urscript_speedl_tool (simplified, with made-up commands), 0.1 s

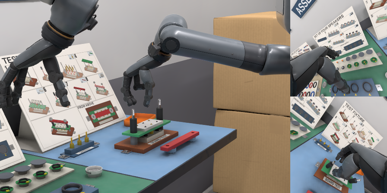R -25 280 1285, 1 100 0, -85 1 53, 31, tips 17 23 123, 26 71 125, 6 70 124, -13 40 67. L -228 203 962, 0 100 0, 98 0 -22, 96, tips 17 13 122, 29 -106 123, 6 -107 125, -18 -107 121. Camera 419, -1 20 98, 100 3 0

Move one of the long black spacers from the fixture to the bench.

right: speedl(in_tool([0.020, 0.017, 0.078, 0.00, 0.00, 0.00]), a=5)
right: rq_move(172)
right: set_thumb([0.000, 0.000, 0.000])
right: set_index([0.000, 0.000, 0.000])
right: set_middle([0.000, 0.000, 0.000])
right: set_ring([0.000, 0.000, 0.000])
left: speedl(in_tool([0.000, 0.000, 0.000, 0.00, 0.00, 0.00]), a=5)
left: rq_move(0)
left: set_thumb([0.000, 0.000, 0.000])
left: set_index([0.000, 0.000, 0.000])
left: set_middle([0.000, 0.000, 0.000])
left: set_ring([0.000, 0.000, 0.000])
